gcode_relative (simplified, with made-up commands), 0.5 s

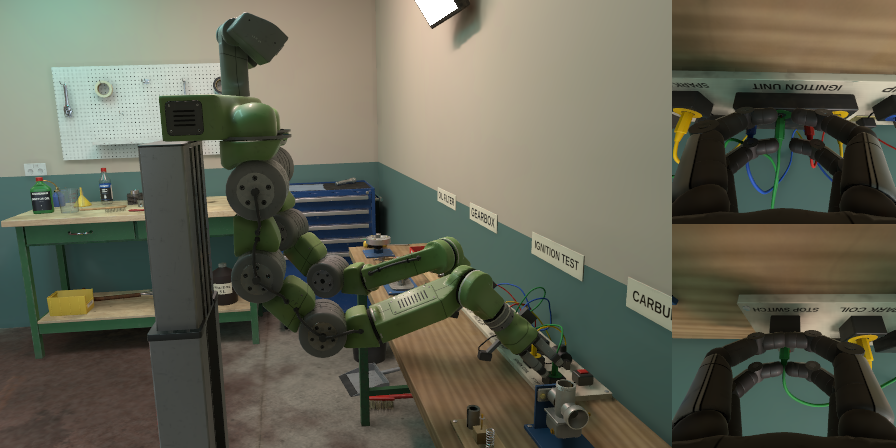R 665 -231 53, 69 -4 -72, 1 100 -4, 0, tips 18 -3 130, 18 6 130, -18 9 130, -18 -9 131. L 661 -9 55, 64 0 -76, 1 100 0, 13, tips 18 14 130, 18 -14 130, -18 -13 129, -18 14 130. Base. Camera 147 -1241 585, 8 98 -20, 100 -8 -3

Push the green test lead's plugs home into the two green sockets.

T2 G91 G1 X2.8 Y-1.4 Z0.6 A0.0 B0.0 C0.0 S12.6
T2 M100 (middle) 0.0 -0.3 -0.3
